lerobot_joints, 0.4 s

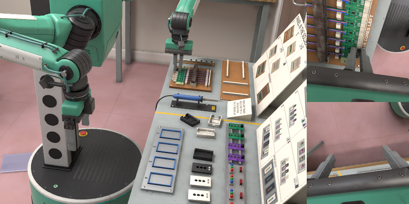R joints 65 131 -68 117 106 -85 -12, 208 -661 928, 0 0 -100, 0 100 0, 110. L joints 97 26 -103 124 -91 77 7, 412 44 809, 0 -1 -100, -100 1 0, 10. Torso joints 493. Base. Camera 542 -1580 1621, -12 85 -52, 99 16 3
{"right_j1.pos": 64.7, "right_j2.pos": 130.9, "right_j3.pos": -68.1, "right_j4.pos": 116.5, "right_j5.pos": 105.6, "right_j6.pos": -84.7, "right_j7.pos": -12.0, "right_grip.pos": 100, "left_j1.pos": 97.3, "left_j2.pos": 26.1, "left_j3.pos": -103.4, "left_j4.pos": 124.1, "left_j5.pos": -90.6, "left_j6.pos": 77.4, "left_j7.pos": 7.0, "left_grip.pos": 9, "t1.pos": 493.4, "forward.pos": 0.0, "left.pos": 0.0, "turn_left.pos": 0.0}

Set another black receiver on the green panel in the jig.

{"right_j1.pos": 64.7, "right_j2.pos": 130.9, "right_j3.pos": -68.1, "right_j4.pos": 116.5, "right_j5.pos": 105.6, "right_j6.pos": -84.7, "right_j7.pos": -12.0, "right_grip.pos": 100, "left_j1.pos": 97.8, "left_j2.pos": 26.2, "left_j3.pos": -102.9, "left_j4.pos": 124.2, "left_j5.pos": -89.8, "left_j6.pos": 77.9, "left_j7.pos": 6.8, "left_grip.pos": 12, "t1.pos": 493.3, "forward.pos": 0.0, "left.pos": 0.0, "turn_left.pos": 0.0}
